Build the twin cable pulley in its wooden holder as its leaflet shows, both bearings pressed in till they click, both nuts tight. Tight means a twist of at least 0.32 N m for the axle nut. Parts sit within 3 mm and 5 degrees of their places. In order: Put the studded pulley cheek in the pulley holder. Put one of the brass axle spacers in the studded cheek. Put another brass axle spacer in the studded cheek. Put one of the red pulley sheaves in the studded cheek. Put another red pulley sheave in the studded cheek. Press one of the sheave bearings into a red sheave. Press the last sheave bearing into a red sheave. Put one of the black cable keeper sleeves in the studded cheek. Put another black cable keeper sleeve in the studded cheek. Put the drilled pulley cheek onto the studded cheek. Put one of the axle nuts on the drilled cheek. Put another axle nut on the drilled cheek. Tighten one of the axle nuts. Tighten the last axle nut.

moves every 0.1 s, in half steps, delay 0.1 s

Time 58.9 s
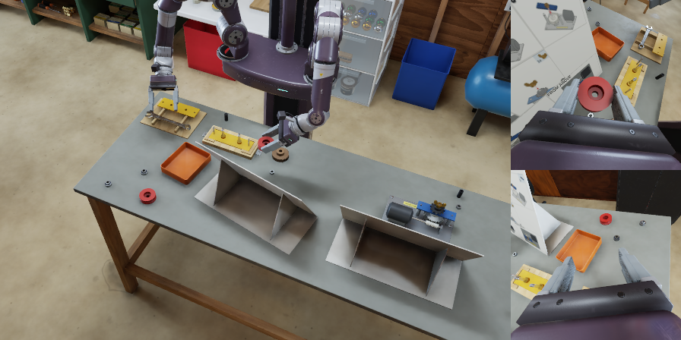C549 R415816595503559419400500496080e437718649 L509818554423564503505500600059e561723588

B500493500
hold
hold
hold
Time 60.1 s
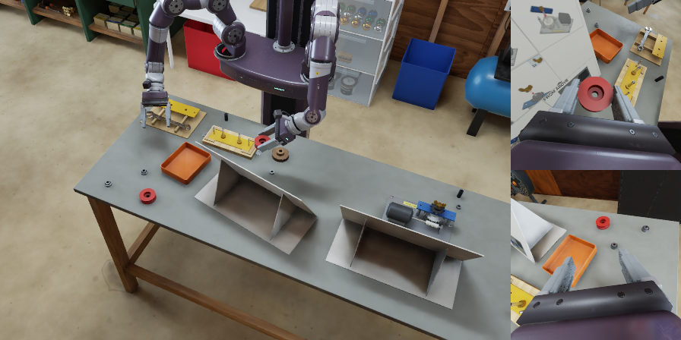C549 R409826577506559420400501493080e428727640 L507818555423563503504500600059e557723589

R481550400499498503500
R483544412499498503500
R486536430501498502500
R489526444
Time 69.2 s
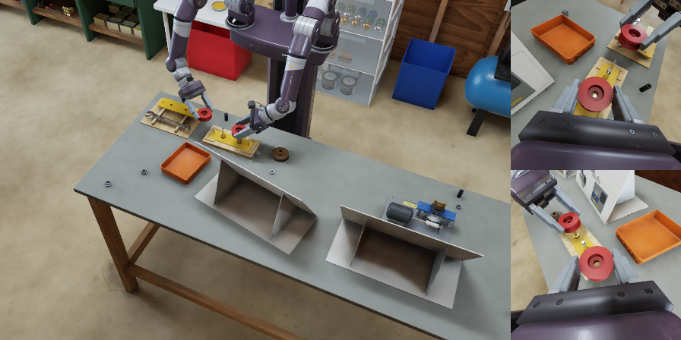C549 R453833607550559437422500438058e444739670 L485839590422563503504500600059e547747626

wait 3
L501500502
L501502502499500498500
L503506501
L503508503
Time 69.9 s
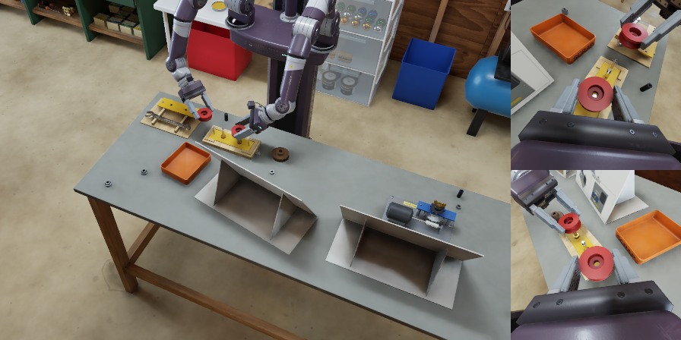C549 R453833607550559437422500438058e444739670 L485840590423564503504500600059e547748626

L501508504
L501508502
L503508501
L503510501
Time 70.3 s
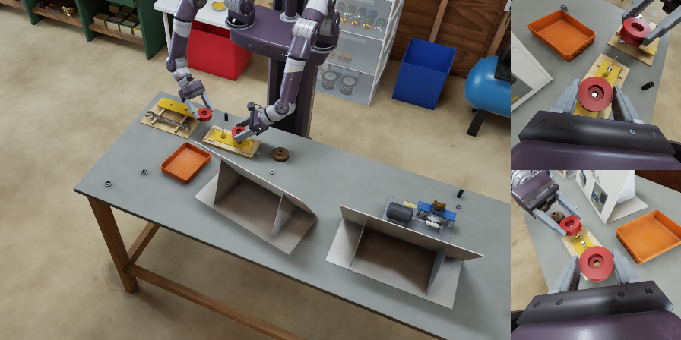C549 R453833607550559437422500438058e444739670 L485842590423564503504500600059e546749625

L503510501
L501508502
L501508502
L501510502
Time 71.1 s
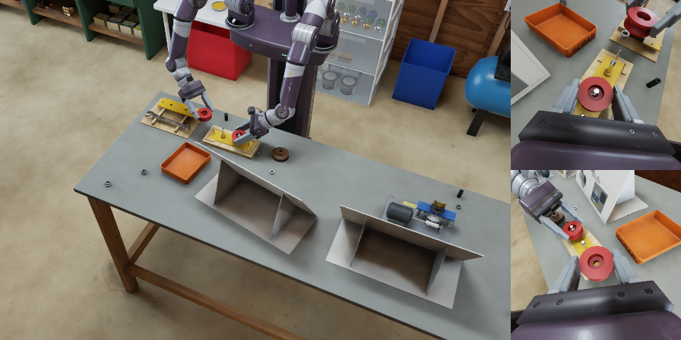C549 R453833607550559437422500438058e444739670 L485847590423563503504501600059e546753624

L501508502
L503508501
L503510501
L503508501
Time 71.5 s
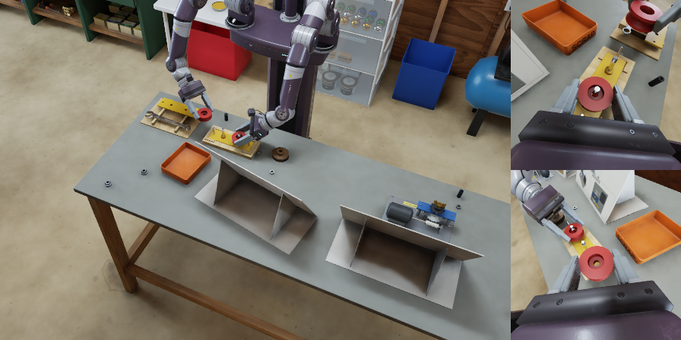C549 R453833607550559437422500438058e444739670 L485850590423563503504500600059e546755624

L501504502
hold
hold
L501500502500500500510
hold
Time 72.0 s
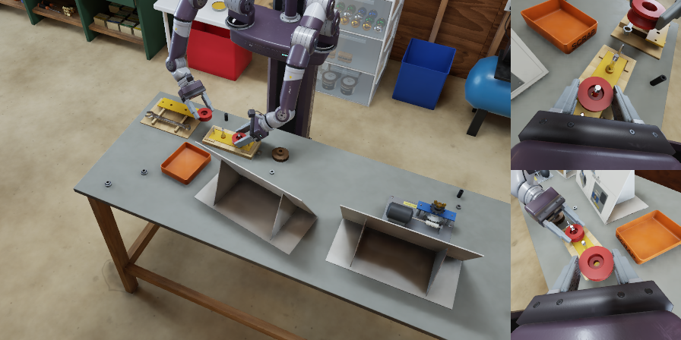C549 R453833607550559437422500438058e444739670 L485851590423563503504501600059e546756624

hold
hold
R513498495500498500500 L503484501
R536502482500496500500 L503458501
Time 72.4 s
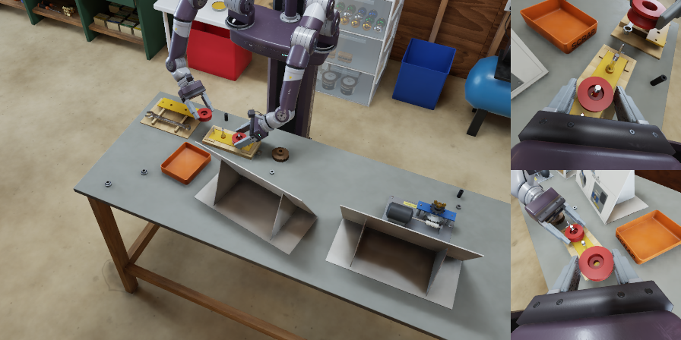C549 R454833606551559437422500438058e444739670 L485851590423564503504500600069e546756624

R556504472500492500500 L506438498
R569506467500490500500 L514428491500496500500
R569506467498492501500 L530438478500492500500
R556504472498492501500 L550462464500486500500
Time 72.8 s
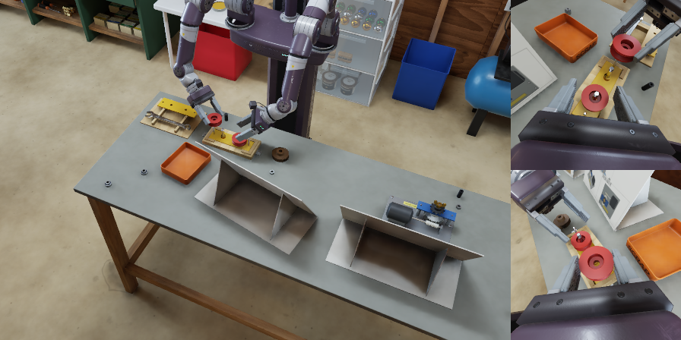C549 R465834600554559440426500433058e450740665 L487838588423564500501501600069e548747626

R538508481 L558482456503484501500
R519514493 L551494459503486501500
R506514500 L540498470500490500500
R501510502 L529500480499492498500
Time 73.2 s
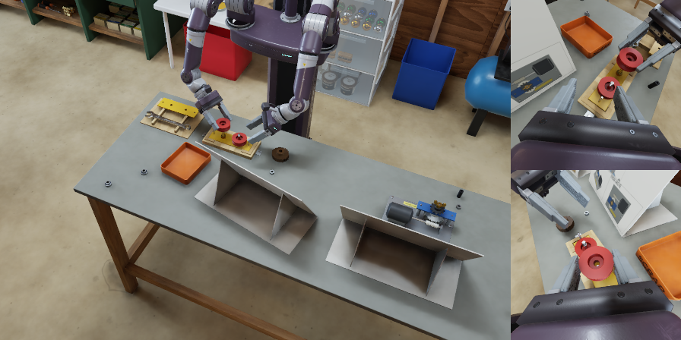C549 R472837596556559441428500431058e454743661 L498835579423563493491500600069e554743625

R499506503 L518498487499494498500
L512498491500496500500
R501500502 L509498495
L504498499498498501500
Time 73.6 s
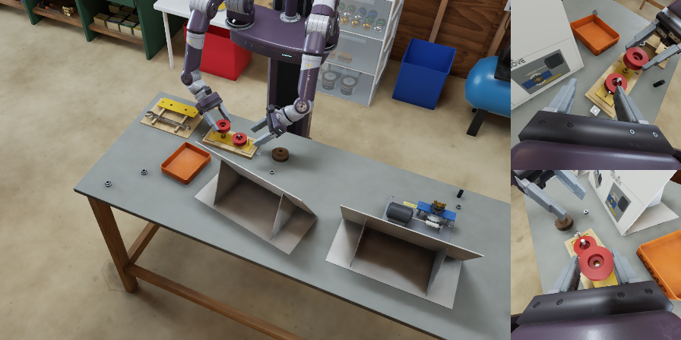C549 R472838596556559441428500431058e454744660 L502835576423563490487500599069e557743624

hold
hold
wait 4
L500498504
hold
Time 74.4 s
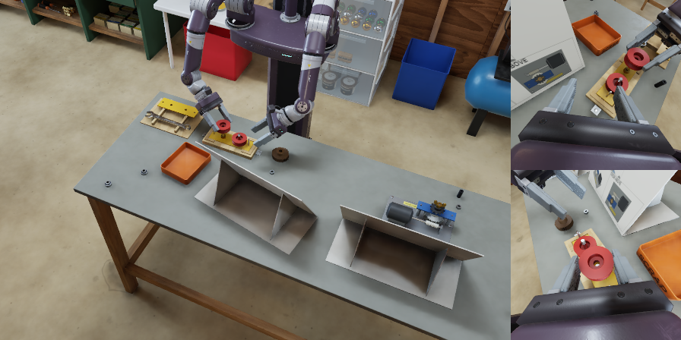C549 R472839596556559441428500431058e454744660 L502835576423563489487500599069e557743624

hold
hold
R501498502500498500500
R501500502
R499502503499498498500
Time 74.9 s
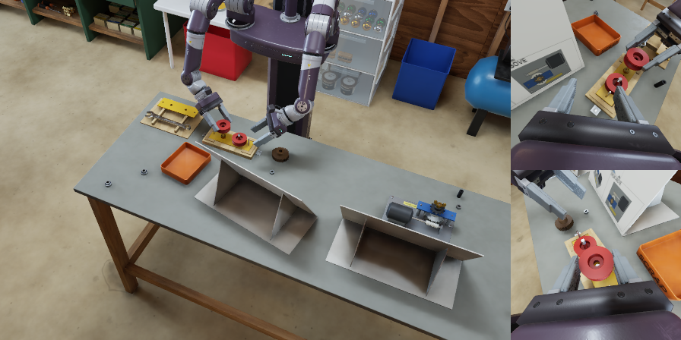C549 R472839596556559442428500431058e454744660 L502835576423563489487500599069e557743624

R499506503
R501508502
R501510504
R501510504
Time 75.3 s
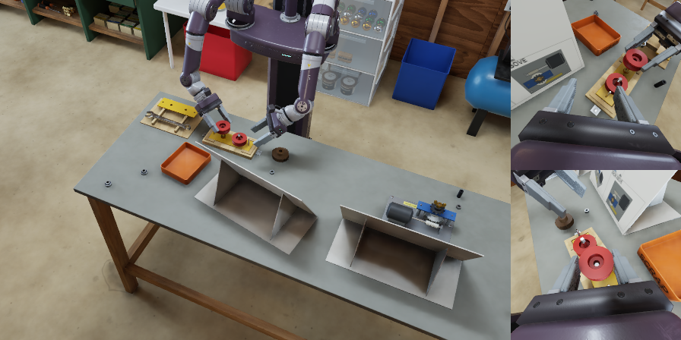C549 R472840596557558442429500430058e453746660 L502835576423563489487500599069e557743624

R501510502
R501508502
R501508502
R501510502
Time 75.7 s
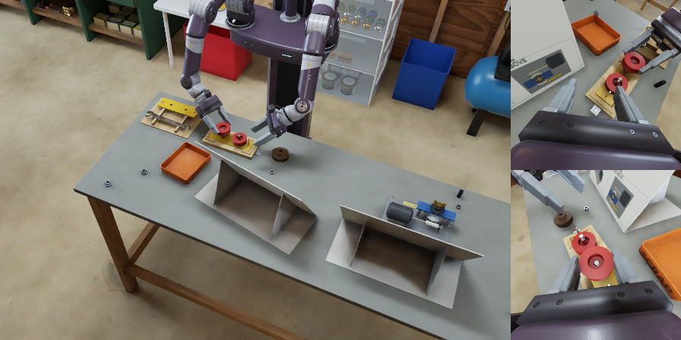C549 R472843596557558442429500430058e453748659 L502835576423563489487500599069e557743624

R501510502
R501508502
R501508502
R501510502
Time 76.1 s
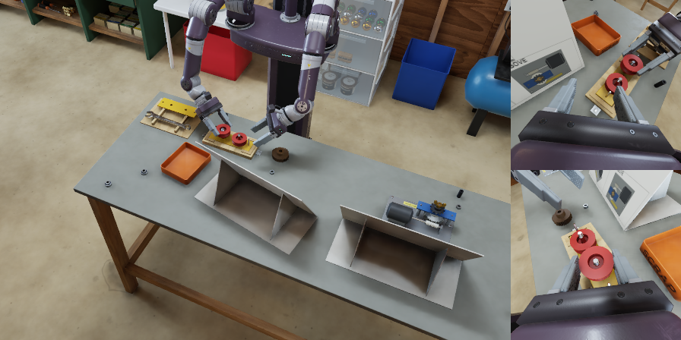C549 R472845596557558442429500430058e453750659 L502835576423563489487500599069e557743624

R501510502
R499508503
R500508504
R501510504
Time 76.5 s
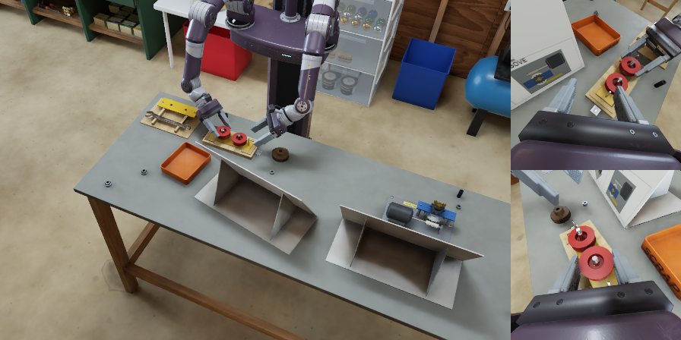C549 R472848596557558442429500430058e452753658 L502835576423563489487500599069e557743624

R501510502
R501506502
R501502502
hold
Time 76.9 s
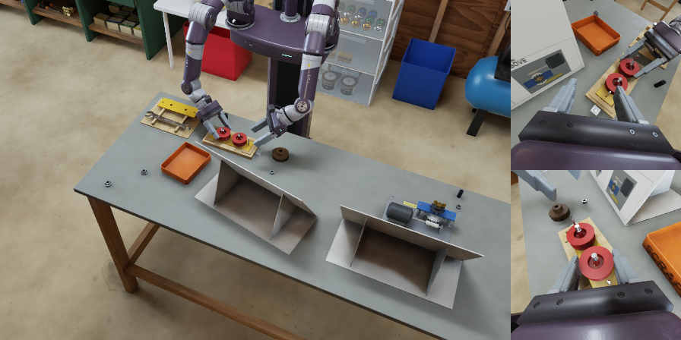C549 R472849596557558442429500430058e452754658 L502835576423563489487501599069e557743624

hold
R501498502500500500500
hold
hold
hold
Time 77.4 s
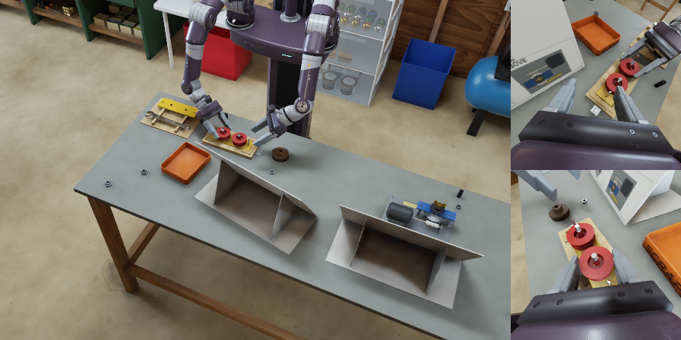C549 R472849596557558442429500430058e452754658 L502835576423563489487500599069e557743624

hold
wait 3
R501498502500500500510 L501498502500500500471
hold
hold
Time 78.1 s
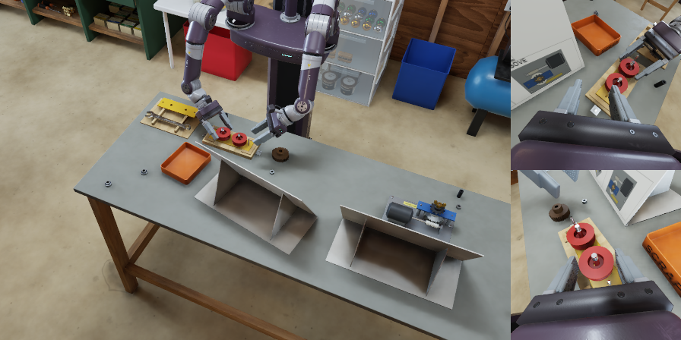C549 R472849596557558442429500430068e452754658 L502835576423563489487500599040e557743624

hold
R501492502 L506496500500498500500
R501470502 L532488494498486501500
R498446501500502500500 L556480489499474503500
R492420501500506500500 L566474488498468505500
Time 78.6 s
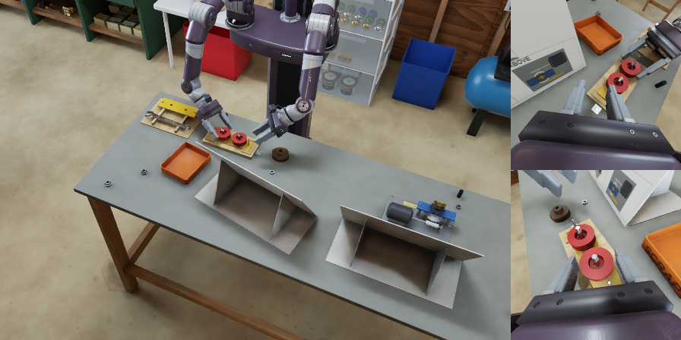C549 R472847596557558442429500430068e453752658 L505834575424563486482501598040e558742625

R476410499500514500500 L563474486497468503500
R441428497500526500500 L551480489498476501500
R406456495497536499500 L533488492500484500500
R384484493497538499500 L513494495500492500500
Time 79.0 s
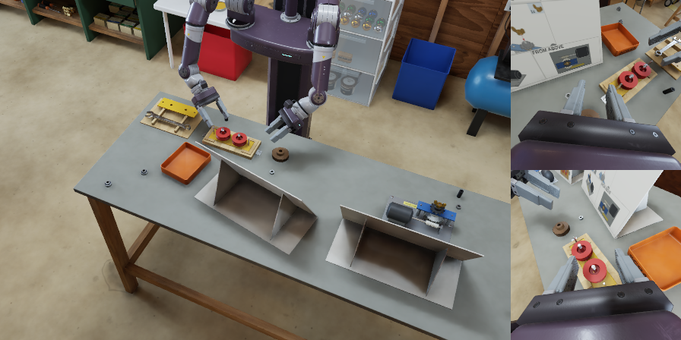C549 R466831596550558436421500439068e453738664 L518829573427561469462501592040e565737631

R378504493497536499500
R387516496497534499500 L501498502
R404520501497532499500
R425528501498530501500
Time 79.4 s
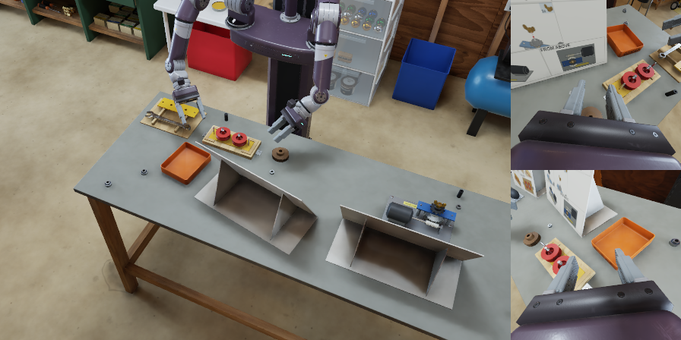C549 R441830594532556424408500461068e445740669 L519829572428561466459501591040e566737631

R447536501498526501500
R464534501498520501500
R477526502499514503500
R488514502501508502500
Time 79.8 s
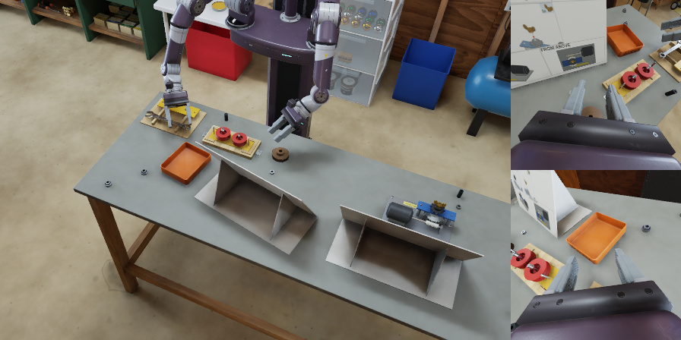C549 R429837594518555419402501478068e441747669 L519828572428561466459501591040e566736631

hold
hold
hold
R503498501 B502497496
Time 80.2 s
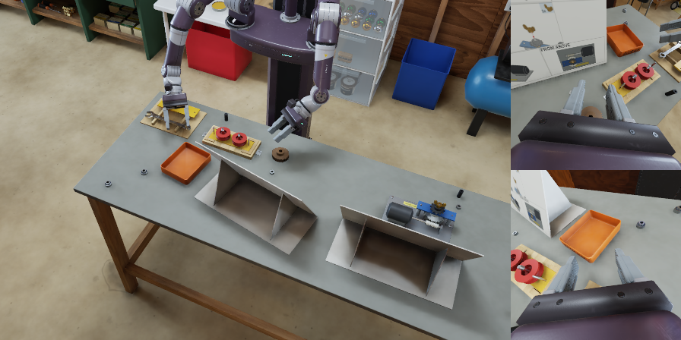C549 R427839594515555418402500482068e441748669 L519828572428561466459501591040e566736631

B509491485
B518481471
L491500499500500500500 B525472457
R489504500499500498500 B531464445
